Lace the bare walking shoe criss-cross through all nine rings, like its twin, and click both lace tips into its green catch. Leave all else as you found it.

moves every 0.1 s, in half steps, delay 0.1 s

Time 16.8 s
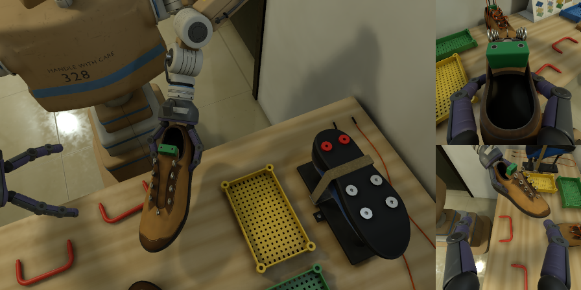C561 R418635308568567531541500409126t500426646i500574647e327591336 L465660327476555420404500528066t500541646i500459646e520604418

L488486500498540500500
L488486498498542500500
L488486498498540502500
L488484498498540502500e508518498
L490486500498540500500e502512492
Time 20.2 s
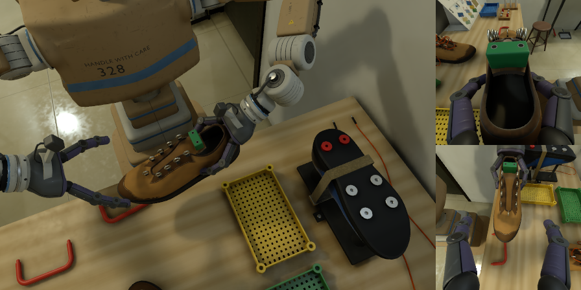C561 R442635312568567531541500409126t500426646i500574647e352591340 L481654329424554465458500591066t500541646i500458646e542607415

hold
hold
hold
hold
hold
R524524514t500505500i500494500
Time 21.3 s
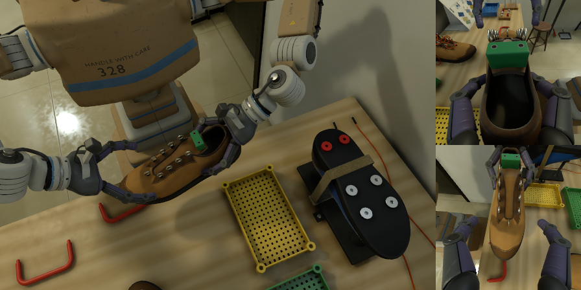C561 R455648317567567531542500409109t500438647i500563648e362593337 L482654329423554465458499591066t500541646i500458646e542607415

R544544523t500499498i500500498
R538540521t500501499i500498499
R532532517t500515501i500479500
R528526516t500500499i500502500
R516516510t500495499i500509499
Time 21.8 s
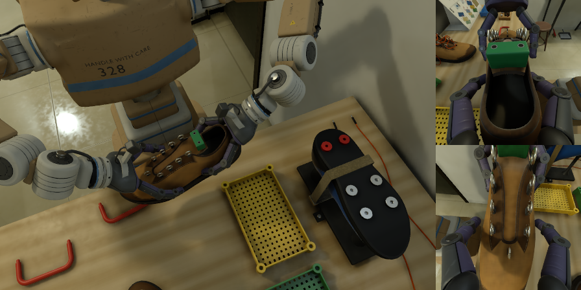C561 R466659322567567532542500409085t500448647i500549647e370597335 L481655329423554466459499591066t500542646i500459646e542607415

Ri500513498
R498498502i500507499
Ri500501500
hold
hold
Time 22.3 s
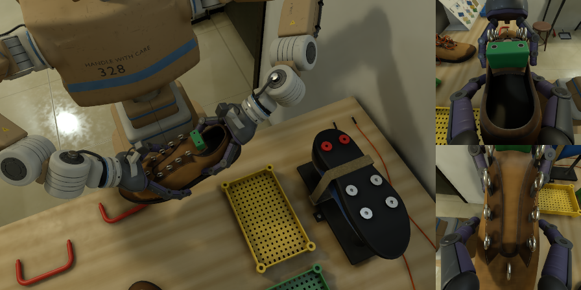C561 R467661323567567532542500409105t500440646i500561647e371598335 L482654329423554465458499591066t500541646i500459646e542607415

R496496500
hold
R496496500
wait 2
Rt500506500i500495500
hold
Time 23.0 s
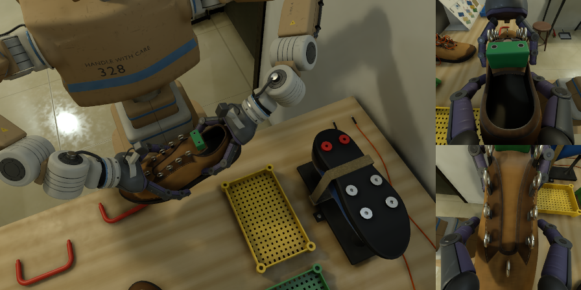C561 R467661323567567532542500409104t500440646i500560647e371597335 L482654329423554465458499591066t500541646i500459646e542607415

Ri500495500
Ri500495500
Ri500495500
Rt500502500i500495500
Rt500503500i500495500
Rt500504500i500500501
Rt500503501i500494501
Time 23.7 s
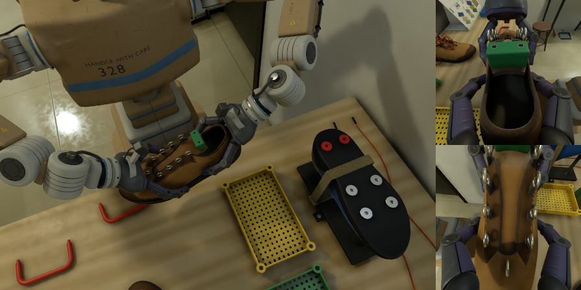C561 R467661323567567532542500409088t500448646i500553647e371597335 L482654329423554465458499591066t500541646i500459646e542607415

Rt500514501i500475499
Rt500526498i500457492
Rt500527497i500459492
Rt500529495i500458490
Rt500530495i500456489
Rt500530495i500454488
Rt500530495i500453487
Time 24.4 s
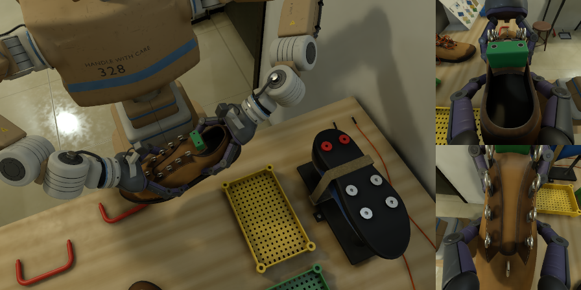C561 R467661323567567531542500409078t500453646i500547647e371597335 L481655329424554465458499591065t500541646i500459646e542607415

hold
L498496502500500500500t500477495i500536490
Lt500491499i500514498
Lt500501501i500499501
Lt500503501i500497501
Lt500504500i500496500
Lt500516500i500484500
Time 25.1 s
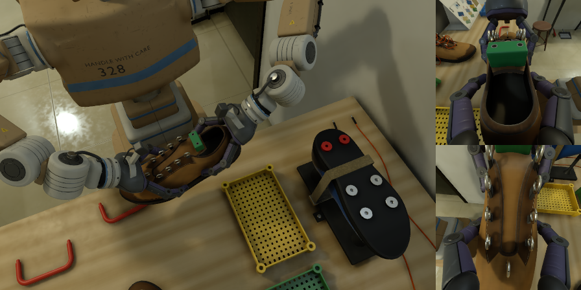C561 R467661323567567532542501409079t500453646i500548647e371598335 L481654329424554465458499591075t500546646i500455647e542607414

Lt500517499i500484499
Lt500511499i500489499
hold
hold
Li500499500
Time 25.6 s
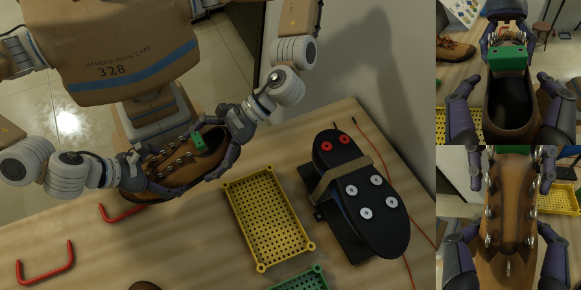C561 R467661323567567532542500409079t500453646i500548647e371598335 L481654329423554465458499591103t500560646i500441646e542607414

hold
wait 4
L522480512
L546464519
L562452525
L564452527498500498500
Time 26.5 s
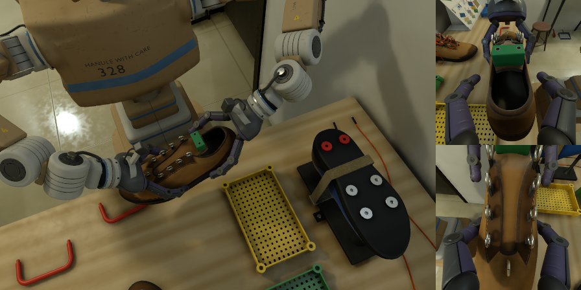C561 R467661323567567532542500409079t500453646i500548647e371598335 L489649332423554465458499591103t500560646i500440647e544605419

L569448533
L571450535500498498500
L569462539506490496500
L557478539510484494500
L530490526508488496500
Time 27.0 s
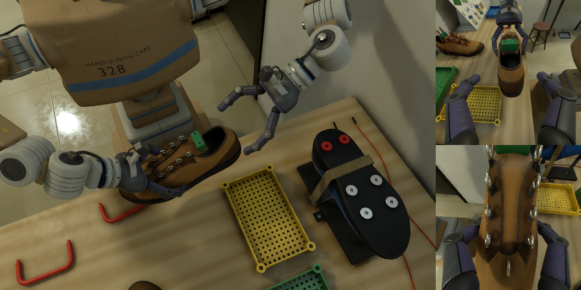C561 R467661323567567532542500409079t500453646i500548647e371598335 L507639341427557462453498588103t500560646i500440647e547601432

L510496510504494498500
hold
hold
hold
hold
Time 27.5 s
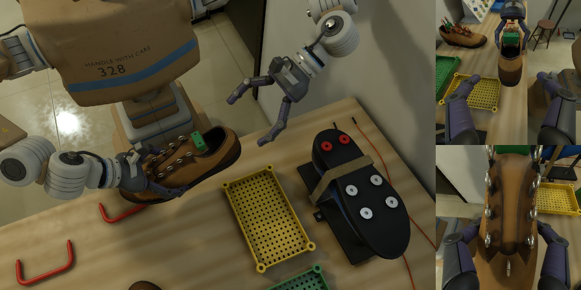C561 R467661323567567532542500409079t500453646i500548647e371598335 L508639342429558461450497587103t500560646i500440647e547600433

L496496502
hold
L496496502
L496496502
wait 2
R500462496500516498500 L514504518508488494500t500488500i500512500
R502428492500532498500e472468520 L533510533514474490500t500487500
R502414492498538500500e466466523 L541510543516468488500i500512500
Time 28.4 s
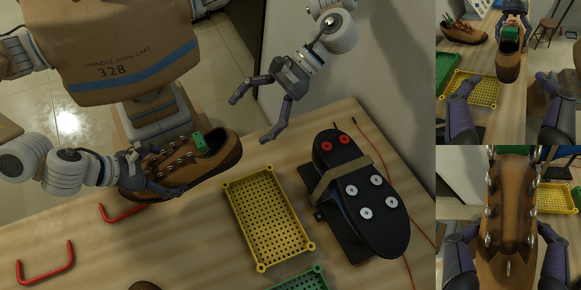C561 R468654321570567524532500405079t500453646i500548647e368594337 L512640345434562458443495582085t500551646i500449647e547598438

R500426490500538500500e476472520 L543512541518468488500t500496500i500512494e501488538
R500450488500538500500e484478518 L543512537518468488500t500497500i500512490e502496530
R502474490500540500500e490486512 L543514537520468488500t500496498i500513485e504500526
R502500494500540500500e496498502 L541512539518468488500t500493493i500511489e502500522
R500518494500540500500 L541512539518468486500t500492490i500511494e502502516
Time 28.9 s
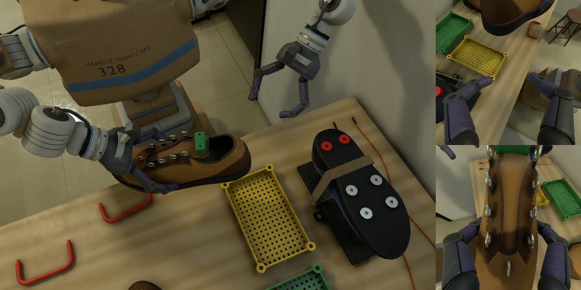C561 R469645318574567498498500400079t500453646i500548647e363588341 L524645355454575452421490561057t500542643i500469632e548597448

R498530494500538500500 L541512537518470486500t500487487i500510498e502504510
R500532494498538500500 L541514535520470488500t500489491i500512500e502504502
R502534494498538500500 L543518533520468488500i500511500e504504496
R502536494500538498500e538502501 L546524531520468488500t500496499i500505500e506508490
R500536494500538498500 L550528527518468486500t500496500i500504500e504506486
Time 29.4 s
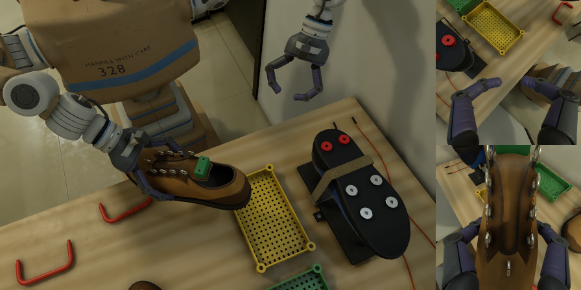C561 R470656315568567471461500408079t500453646i500548647e369587343 L538651364477587456406492533028t500528630i500483631e550599451

R500536492500540500500 L552532521518468486500t500496500
R500534494500540500500 L556536517518468486500t500492500
R502534494500538500500 L558540513518468488500
R502538494498538500500 L562546509518466488500t500494500
R502540494498538500500 L564548507518468488500t500496500
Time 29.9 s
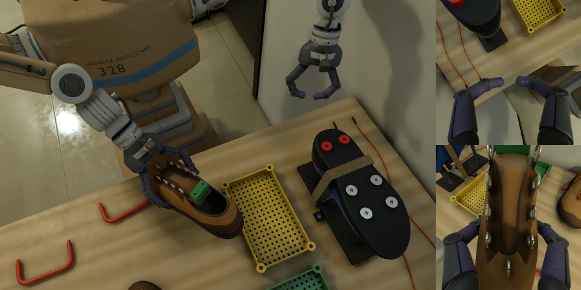C561 R471665313556567452434500424079t500453646i500548647e384588347 L552661368496594465400498506017t500519631i500485631e550600447

R500546498498536500500 L566550507518468488500t500496500
R500554500500534500500 L566550507518468486500t500500499i500503499
R500560502500530500500e570550503 L564550505518468486500t500498498i500506497
R500562504500528500500e562566489 L560546505516470488500t500499500i500500499
R498556504500520500500e544566481 L538528503510480492500i500498501
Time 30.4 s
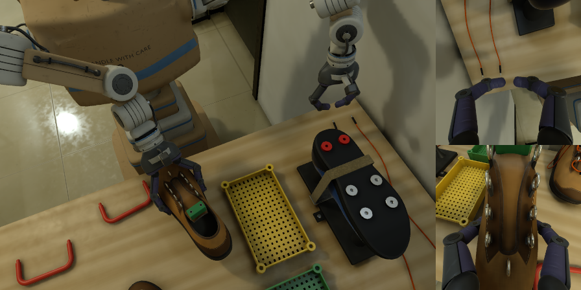C561 R471680312540567437415500447079t500453646i500548647e402598349 L570675370513598482403509479010t500515629i500489629e549601435

R498544504500510500500e526556480
R496530504e514542482 L498498502
R496524504e510536484 L496496502
R496514502
hold
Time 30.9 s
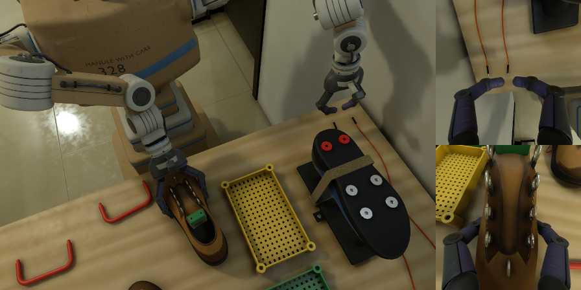C561 R471689312537567436413500451079t500453646i500548647e405608345 L572676370515598484404511476012t500515630i500486631e548602434

R496498502500500500500
hold
R498500502t500524497i500463493
Rt500508500i500487500
Rt500499500i500501500
Rt500497500i500502500
Rt500495500i500503500
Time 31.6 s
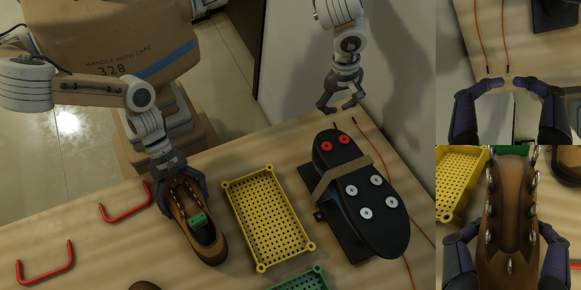C561 R471689312536567436413500451085t500450646i500551647e405608345 L572676370515598484404511476012t500515630i500486631e548602434

Rt500487500i500511500
Rt500486500i500512500
Rt500491500i500511500
Rt500499500i500502500
Rt500503500i500497500
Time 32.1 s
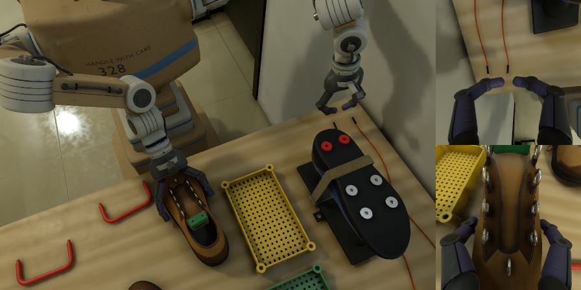C561 R471689312536567436413500451106t500438646i500561647e405608345 L572676370515598484404511476012t500515630i500486631e548602434

hold
hold
R494472508t500505500i500495500
R490446514t500510500i500488500
R488432516t500510500i500488500
R488432514t500508500i500496500
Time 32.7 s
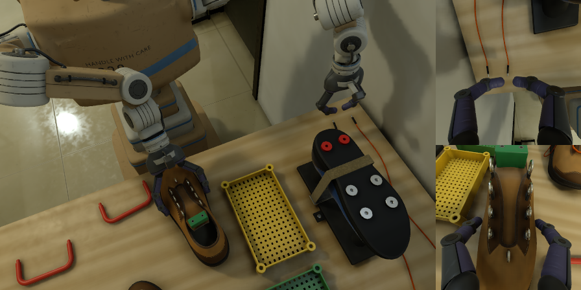C561 R470681314537567436413500450087t500448646i500552647e402602347 L572676370515598484404511476012t500515630i500486631e548602434

R486428510t500505500i500504500
R484422506t500505500
R480416498t500506498
R476418494502504498500t500507494
R468440499520516484500t500507492
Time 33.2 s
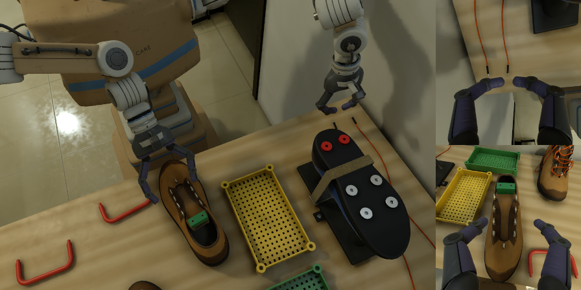C561 R465660315537568436412502452080t500459642i500555647e393591349 L572676370515598484404511476012t500515630i500486631e548602434

R462470505540528471500t500509490
R460488507547534467500t500511490
R462492507544532469500
R464492509542532471500e442508471
R462492509542530471500
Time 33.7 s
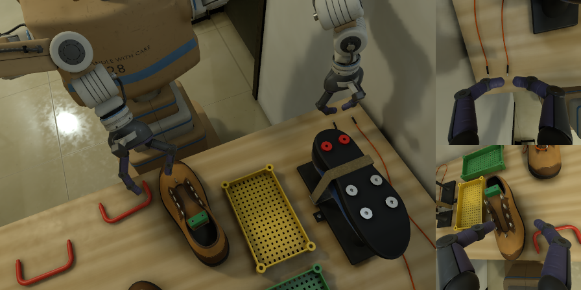C561 R457658316540578452409536482068t500471631i500555647e377591341 L572676370515598484404511476012t500515630i500486631e548602434

R460490509544532471500
R458492509548536471500t500501504i500491500
R456490509550538471500t500503507i500472499
R454490511552538469500t500493505i500491500
R446490513561544465500t500500496i500489486
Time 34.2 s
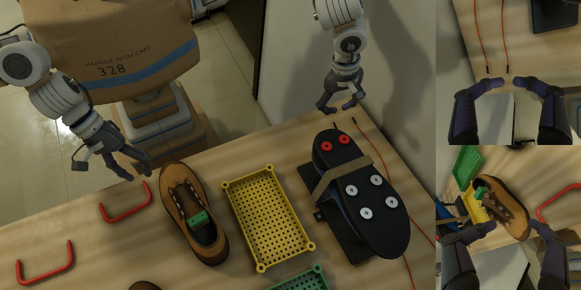C561 R446656319551582474426557536053t500469636i500539646e359597334 L572676370515598484404511476012t500515630i500486631e549602434

R438488513569550463500i500494484
R440490513567548467500i500492487
R450492511554538473500i500491494
R472494508532520485500i500490498
Rt500495505i500487500
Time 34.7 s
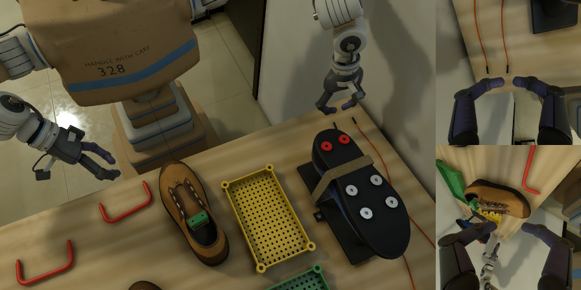C561 R435654322564577493456544578036t500472631i500524631e337610331 L572676370515598484404511476012t500515630i500486631e549602434

Rt500490508i500490500
Rt500507499i500486494
Rt500504495i500496500
Rt500510494i500499501
Rt500512498
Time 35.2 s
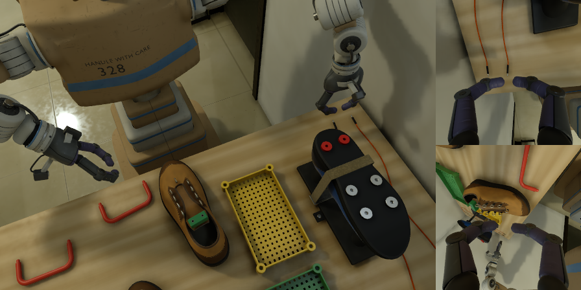C561 R435654322563577493455544578023t500474631i500513630e337610331 L572676370515598484404511476012t500515630i500486631e549602434

Rt500507496i500492496
Rt500511493i500482489
Rt500503500i500502501
L502512500504500504500
L506532498510500510500
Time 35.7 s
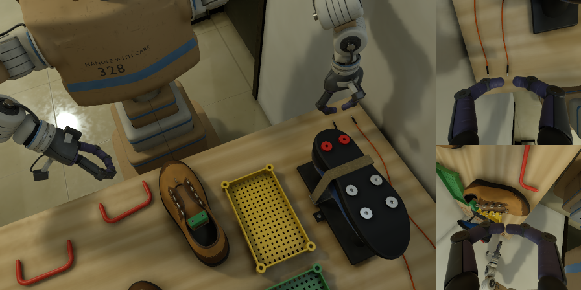C561 R435654322563577493455544578010t500485629i500511629e337610331 L572678370513598486403510476012t500515630i500486631e548602433

R498498500 L510544496514500512500
L510548496514500514500
L510548498514500514500
L510548498514500514500
L506534498510500510500
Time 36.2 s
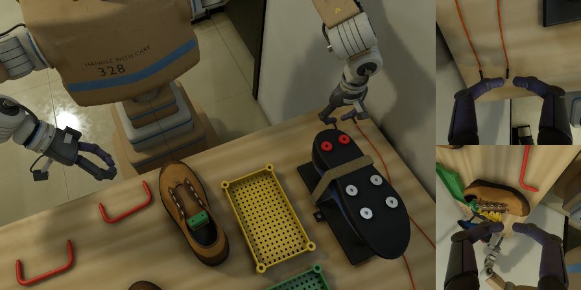C561 R435654322563577493455544578013t500485630i500514630e337610331 L575690369502600498403501477012t500515630i500486631e546610418

hold
hold
hold
L496508504
L496520504
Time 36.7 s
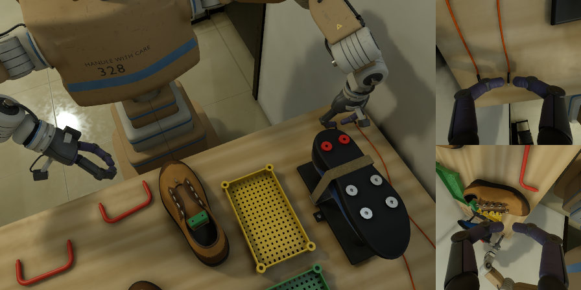C561 R435654322563577493455544578013t500485630i500514630e337610331 L575694369500600500403500477012t500515630i500486631e545612415

L496522504
L498516504
L498510504500498500500
L498508502
hold
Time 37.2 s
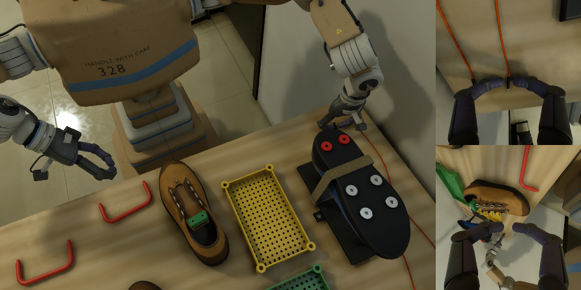C561 R435654322563577493455544578013t500485630i500514630e337610331 L575697369500600500403500476012t500515630i500486630e546614416

hold
hold
Lt500495500i500505500
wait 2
Lt500497501i500504501
Lt500497501i500504501
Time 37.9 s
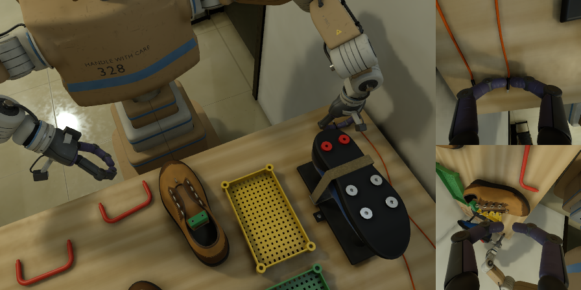C561 R435654322563577493455544578013t500485630i500514630e337610331 L575697369500600500403500476003t500510629i500491630e546615415

Li500501501
Lt500501499i500502499
Lt500499498i500505497
hold
Lt500497499
